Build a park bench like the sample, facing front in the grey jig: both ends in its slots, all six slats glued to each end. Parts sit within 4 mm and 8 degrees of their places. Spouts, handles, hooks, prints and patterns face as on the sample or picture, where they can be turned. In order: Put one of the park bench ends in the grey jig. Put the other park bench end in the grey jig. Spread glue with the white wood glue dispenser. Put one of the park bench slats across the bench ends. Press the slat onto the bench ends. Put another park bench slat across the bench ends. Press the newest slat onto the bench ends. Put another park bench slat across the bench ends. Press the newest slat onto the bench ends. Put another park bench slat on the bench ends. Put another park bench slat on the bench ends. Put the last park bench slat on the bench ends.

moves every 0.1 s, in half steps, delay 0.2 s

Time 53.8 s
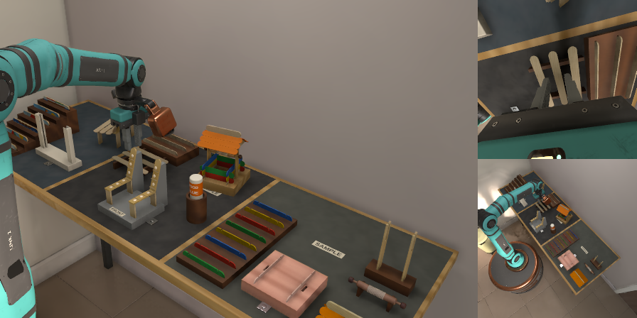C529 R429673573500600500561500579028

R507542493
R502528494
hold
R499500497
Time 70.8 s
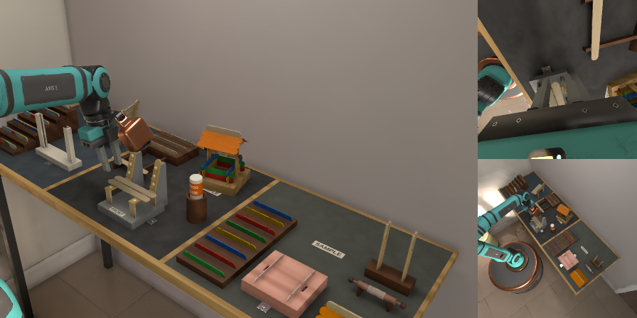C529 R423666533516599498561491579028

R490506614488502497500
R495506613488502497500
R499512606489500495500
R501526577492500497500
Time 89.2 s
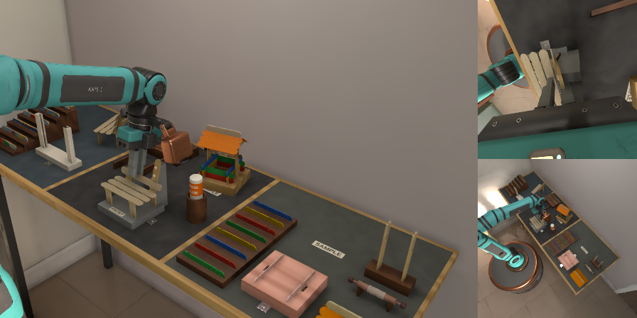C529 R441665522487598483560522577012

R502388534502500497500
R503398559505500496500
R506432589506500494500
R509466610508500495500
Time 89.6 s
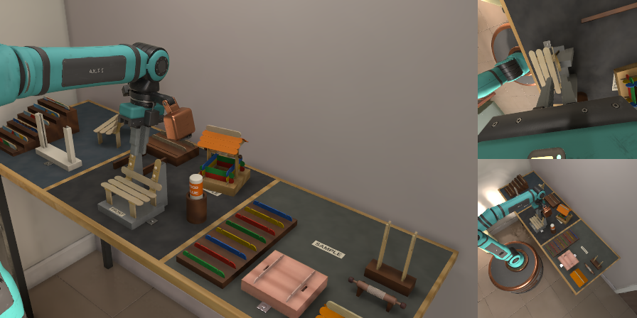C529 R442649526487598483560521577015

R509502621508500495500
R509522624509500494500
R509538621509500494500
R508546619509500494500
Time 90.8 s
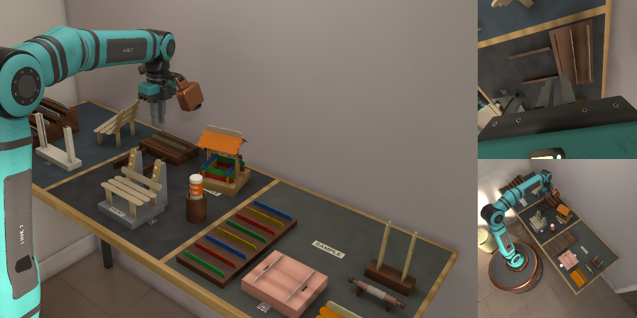C529 R446659586498600497561504579015

R500538514
hold
hold
hold
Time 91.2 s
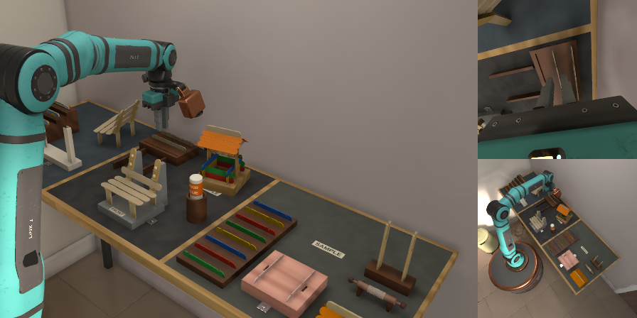C529 R447669597500600499561501579015

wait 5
R502496497
hold
hold
hold
R505514492
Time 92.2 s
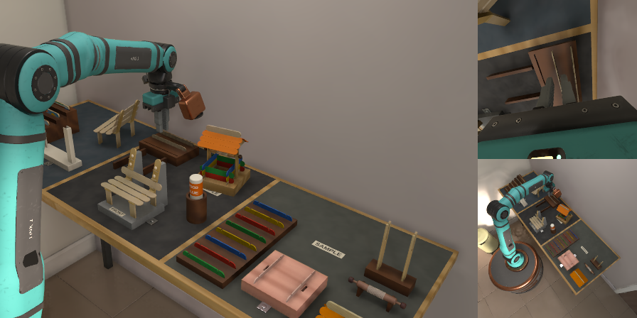C529 R447669597500600500561500579015

R510532488501502498500
R513546487
R507544493
R503528495
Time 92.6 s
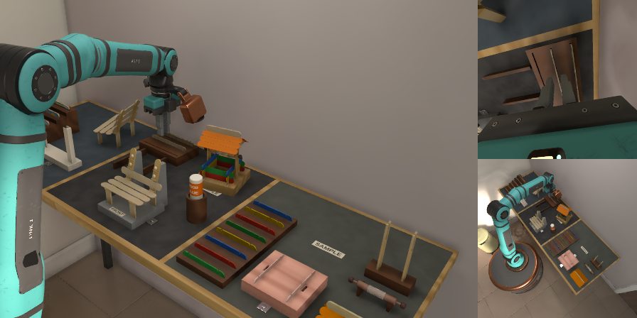C529 R448673596500600500561500579015

hold
hold
hold
R499498497500500500485
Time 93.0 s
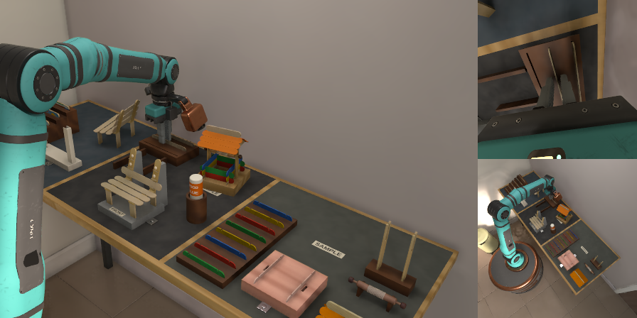C529 R449678595500600500562500579015

hold
hold
hold
hold
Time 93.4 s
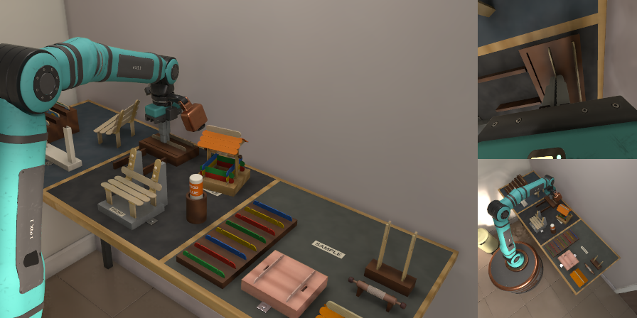C529 R449678595500600500562500579001

hold
R501472498
R500444496
R499410483500500500500
R496396462499500502500
R495398433498500503500
R492414408496500502500
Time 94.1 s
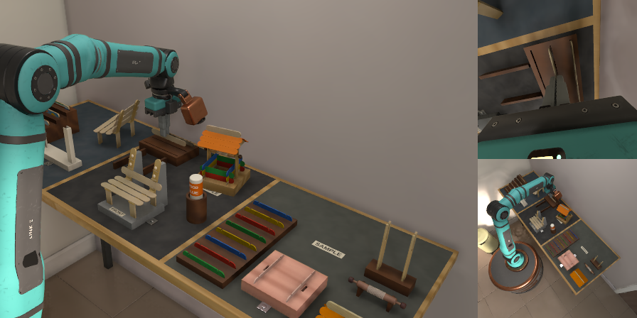C529 R449671594500600500562500579001

R492432389496500502500
R491446379495500504500
R490456373495500504500
R491462371495498504500
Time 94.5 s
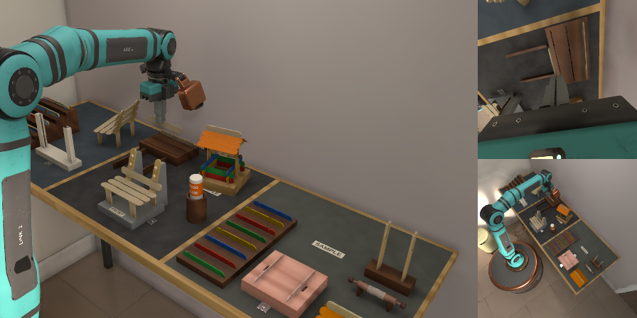C529 R448655580499600499562502579001

R490462370493498503500
R491464369493500503500
R492464370493500503500
R492468374495500504500
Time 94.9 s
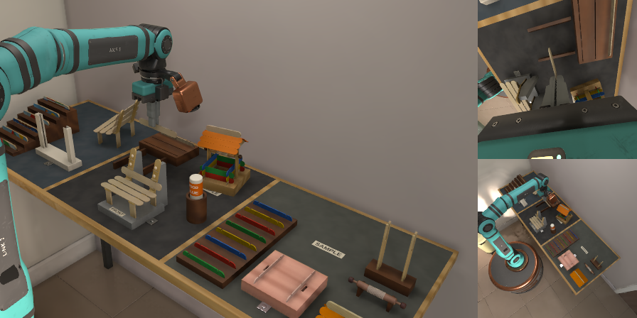C529 R446648558497600496561505579001

R492484396
R493502422496500502500
R496510455
hold
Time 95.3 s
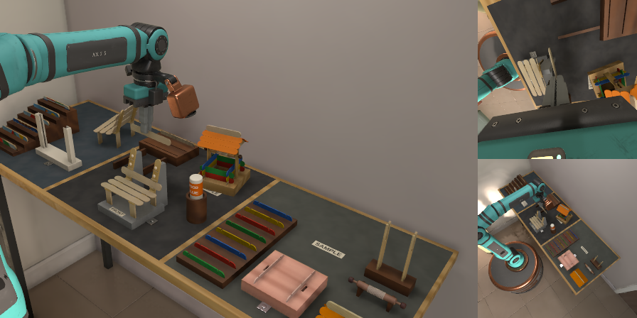C529 R445643536494600494561509579001

hold
hold
hold
hold
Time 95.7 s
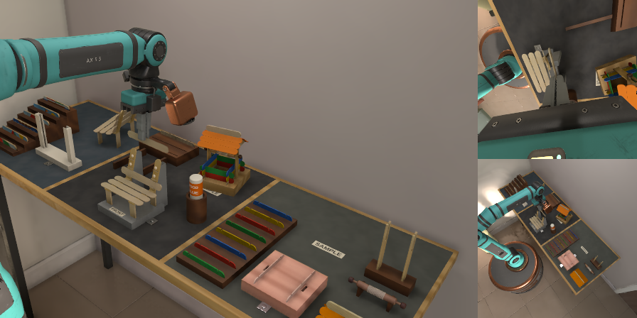C529 R445644531494599492561510579001

R488498474
R479504451
R474534441
R476568452501500498500
R489580476501500498500
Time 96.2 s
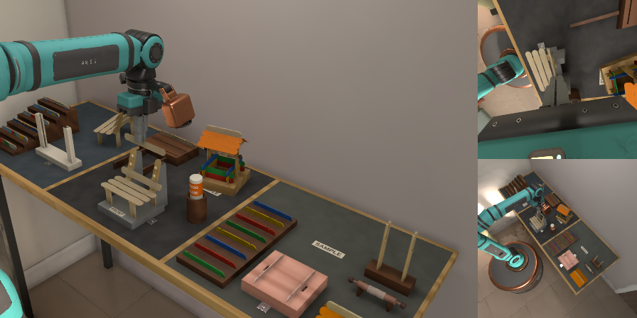C529 R443645526494599492561510579001

R499568494
R505542503500500500500
R502522504496500502500
R500510500494500506500
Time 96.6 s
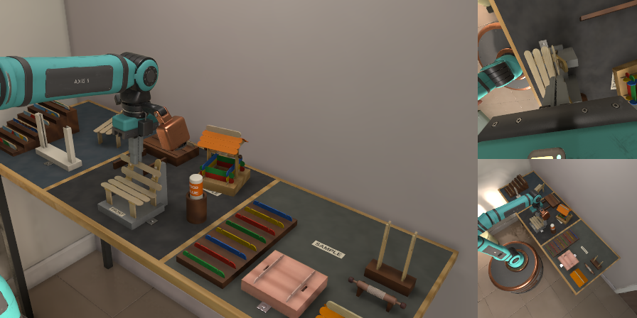C529 R441658522495600493561509579001

R498506499490500508500
R500504500486500510500
R502500501486500510500
R500498500490500508500
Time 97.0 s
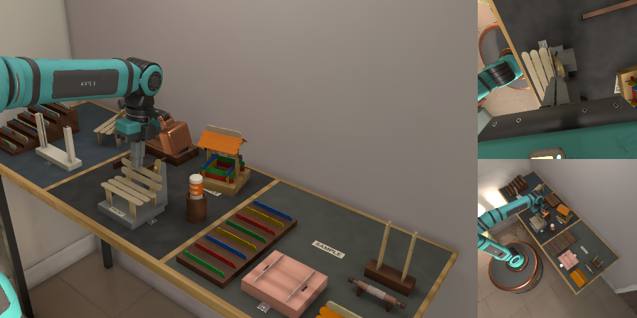C529 R442660522491599488561515578001

hold
R499498497
R499498497500500500511
hold
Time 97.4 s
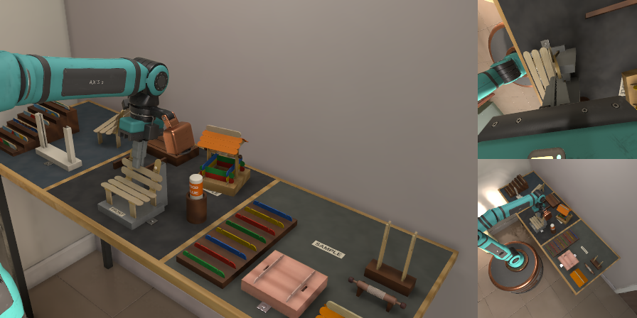C529 R442660523487598483560522577001

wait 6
R498500499
hold
hold
hold
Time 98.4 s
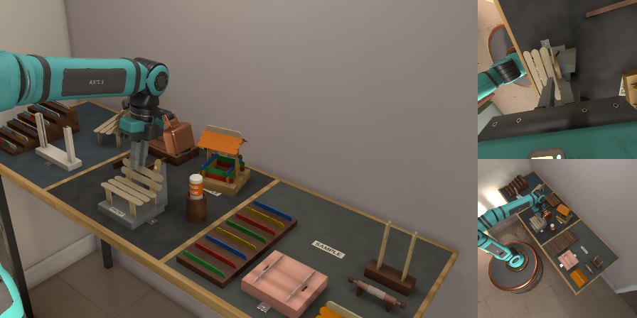C529 R442661523487598483560522577012

R505474508
R510448514
R512410519
R508388524501500498503
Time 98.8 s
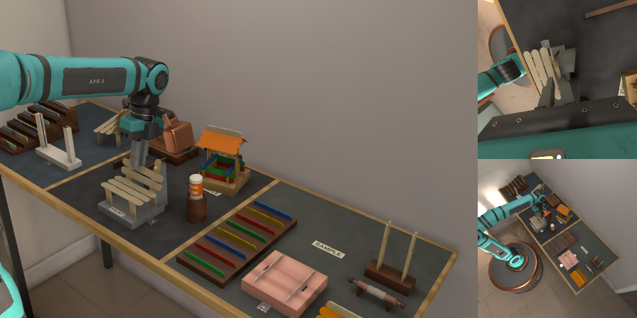C529 R442659523487598483560522577012

R506386546504500498500
R508404574505500496500
R512444605506500494500
R515482623508500495500
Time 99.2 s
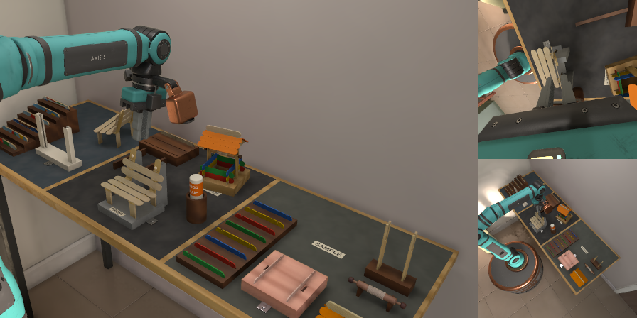C529 R444640529488598484560520577015

R517518631508500495500
R515540630509500494500
R514552627509500494500
R514558625509500494500
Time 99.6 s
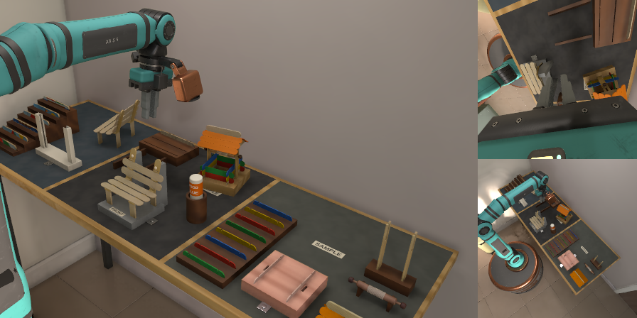C529 R447638551491599488561515578015

R515560623510500495500
R516562624510500495500
R516562621509500494500
R516562621509500494500
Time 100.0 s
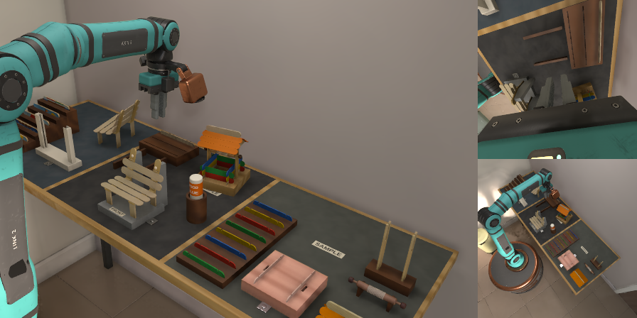C529 R449648573495600492561509579015

R514562620509500494500
R514564613509500494500
R510566585508500495500
R507562552
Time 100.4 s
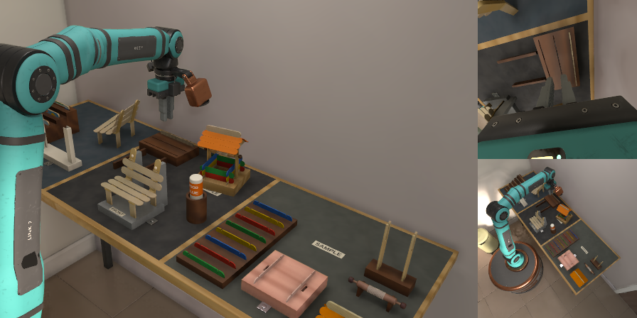C529 R452659595498600497561503579015

R504540519
R501518506503502499500
hold
R499498497
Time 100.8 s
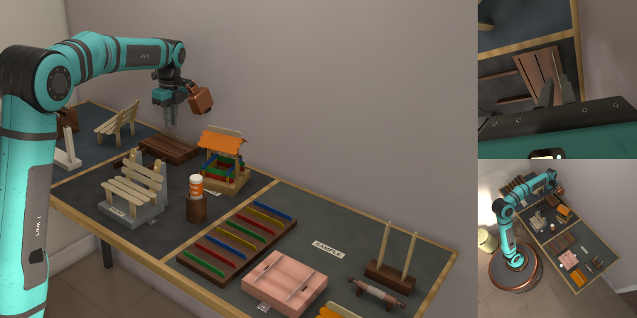C529 R453669604500600499561501579015

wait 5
R500496496
hold
hold
hold
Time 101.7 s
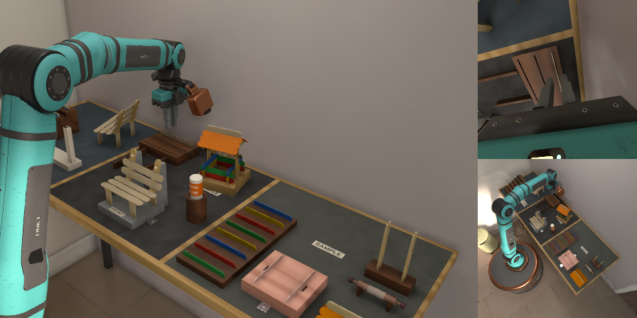C529 R453669604500600500562500579015

R507514493
R511532486
R511546486
R508542491
R503528495
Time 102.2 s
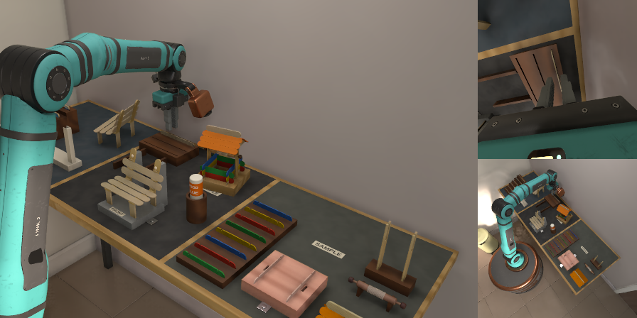C529 R454672603500600500562500579015

hold
R499500497
hold
R499498497500500500485
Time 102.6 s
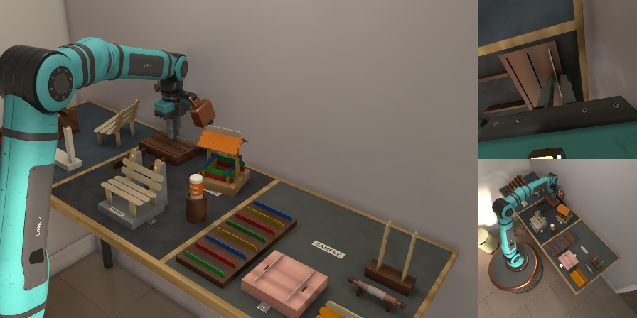C529 R455678603500600500562500579015

hold
hold
hold
R499496497
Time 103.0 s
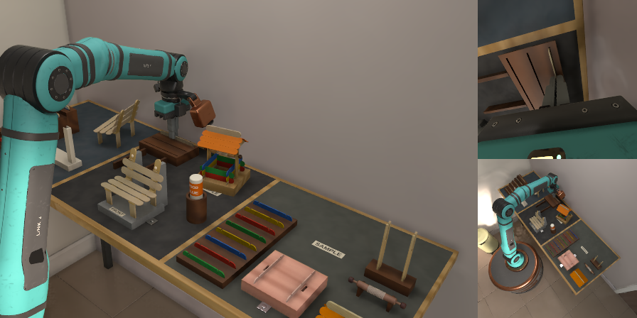C529 R455678603500600500562500579001

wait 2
R499474497
R499446497
R498412489
R498392477
R493390451499500502500
R491400428
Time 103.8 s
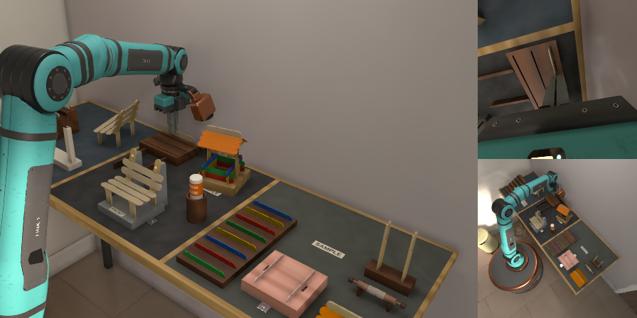C529 R454671602500600500562500579001

R485422403496498502500
R482440389496498502500
R481460379495500504500
R484472376495500504500
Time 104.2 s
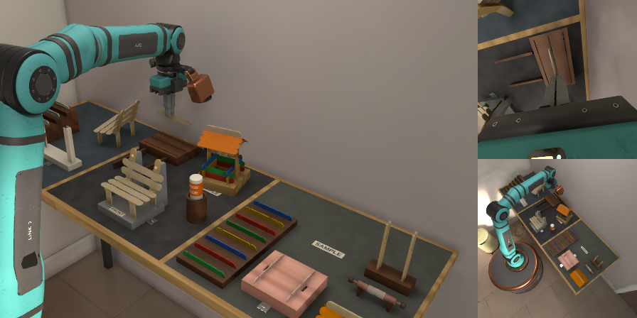C529 R453653591499600499561501579001

R484480372495500504500
R482484371495500504500
R482486371495500504500
R481486372
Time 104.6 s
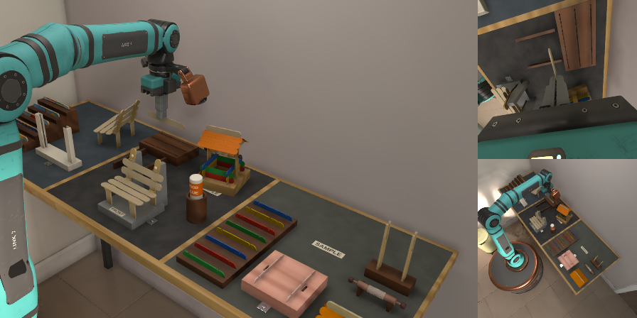C529 R450648570497600497561505579001

R481486372494500501500
R482486375494500501500
R485488393493500503500
R489492417
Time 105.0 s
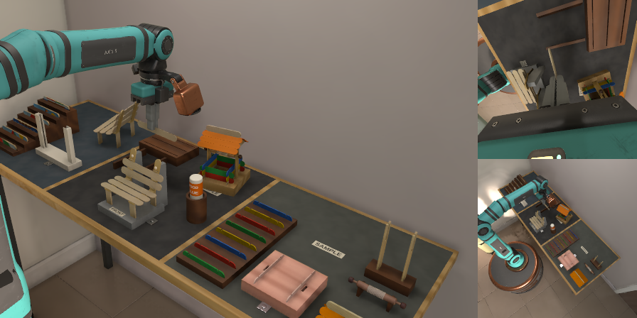C529 R447646547495600494561507579001

R492494452
R495496478
hold
hold
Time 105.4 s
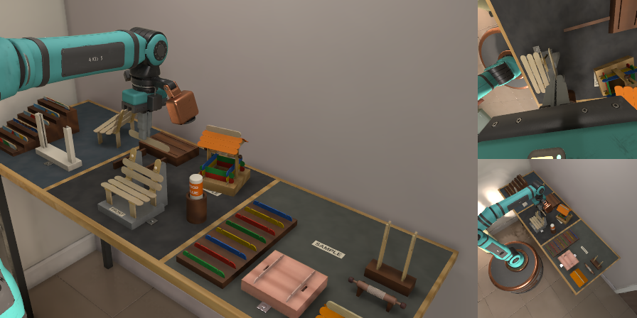C529 R445644532494599492561510579001

hold
hold
R490498475
R481502455
R478520446503500499500
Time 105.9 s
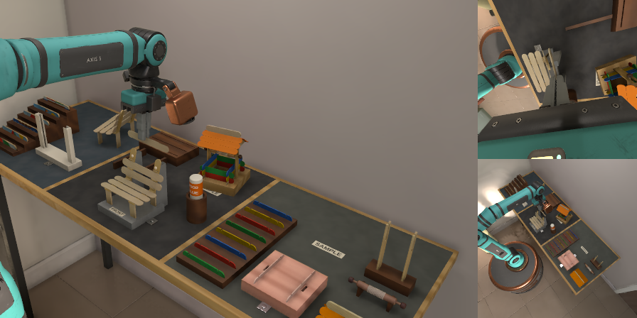C529 R445644531494599491561510579001

R482540458
R493550481501498498500
R503544499
R506528506498500499500
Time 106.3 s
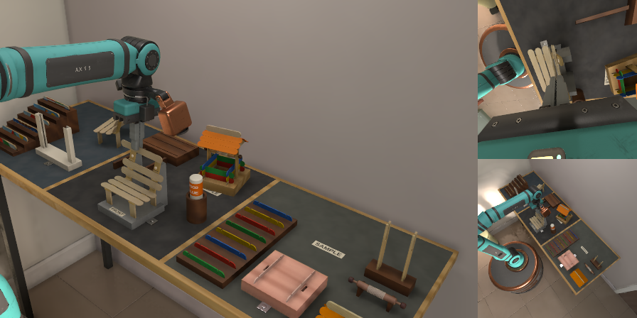C529 R442649523494600493561510579001

R502516504496500502500
R500508500494500506500
R498506499490500508500
R500504500489500510500
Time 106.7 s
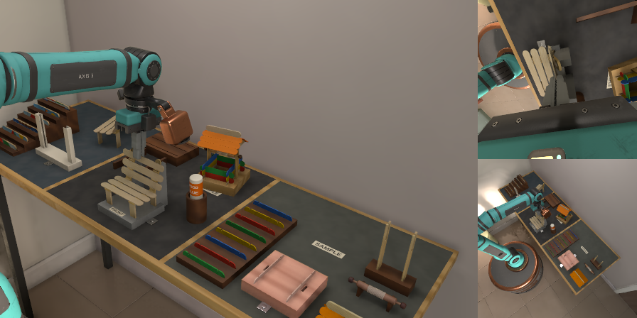C529 R443654524494599491560511579001

R500500500486500510500
R502498501490500508500
hold
hold
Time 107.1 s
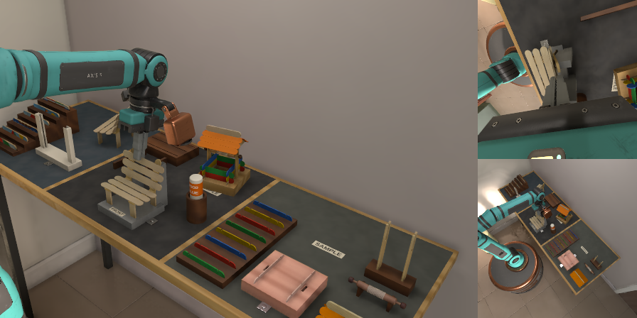C529 R443655524488598484560520578001

R498498496500500500511
hold
hold
hold
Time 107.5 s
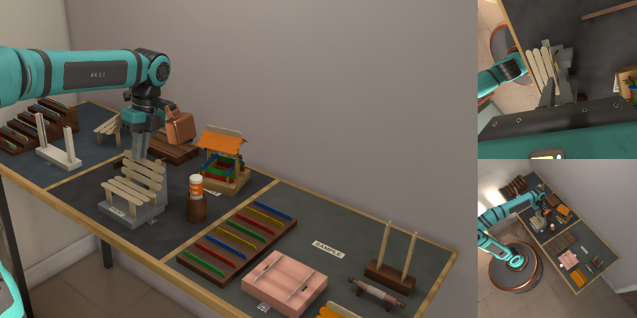C529 R443655524487598483559522577012

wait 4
R498498499
hold
R498500499
hold
hold
hold
R502480504
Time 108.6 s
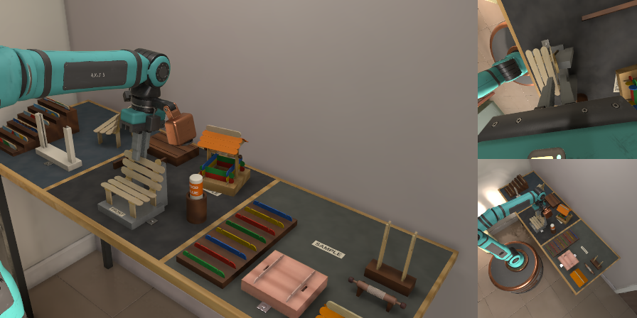C529 R443655524487598483559522577012

R502464504501500498500
R486456489505500496500
R463462465509500494516
R440468441511500493500
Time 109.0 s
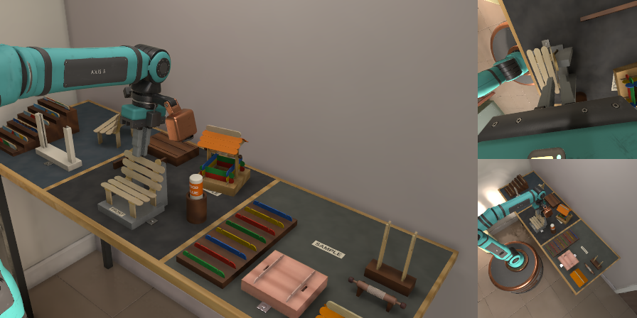C529 R443652525487598483560521578012

R432472431513500491500
R429474429513500491500
R427474428514500490500
R425476427514500490500
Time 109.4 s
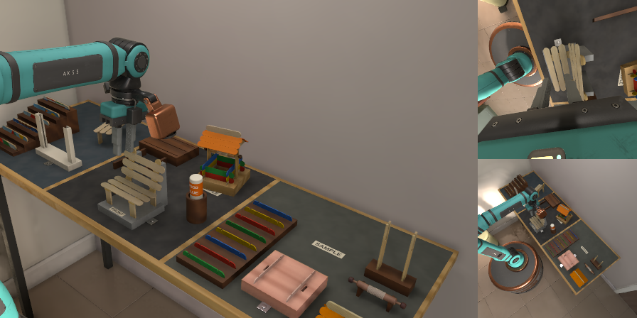C529 R433647515492599490560513579028

R429478429513500491500
R441488439510500492500
R455498455506500494500
R474502474504500498500
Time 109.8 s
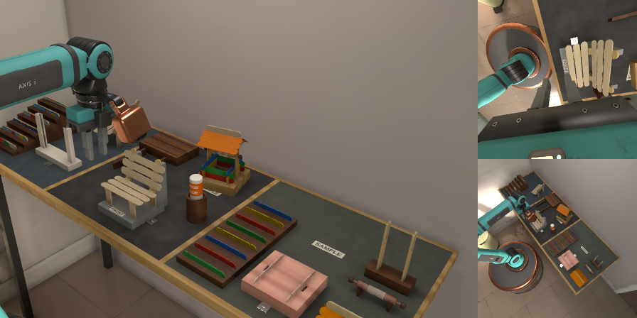C529 R421643503498600498561503579028

hold
hold
R499498502500500500500
hold
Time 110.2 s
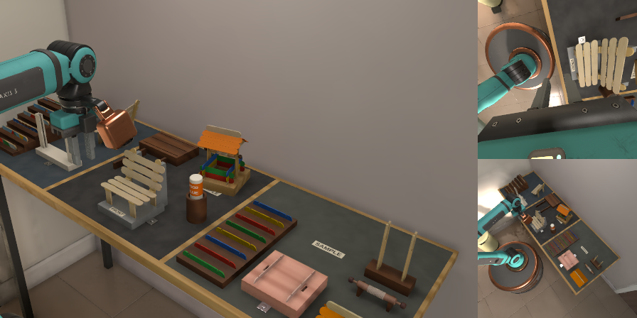C529 R417643498500600500561500579028

R498498499
hold
hold
hold
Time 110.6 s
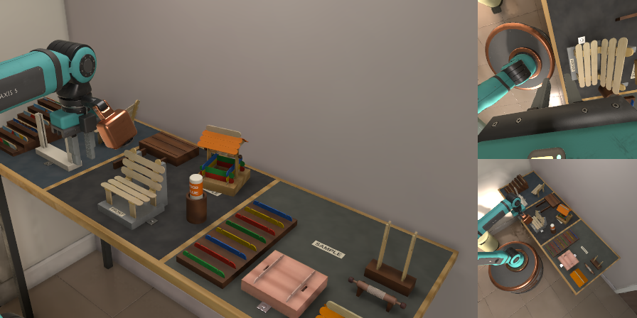C529 R417643498500600500561500579028

hold
hold
hold
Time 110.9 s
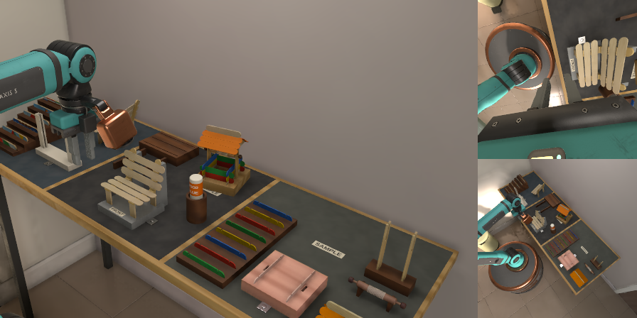C529 R417643498500600500561500579028

hold
hold
hold
hold
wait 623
done
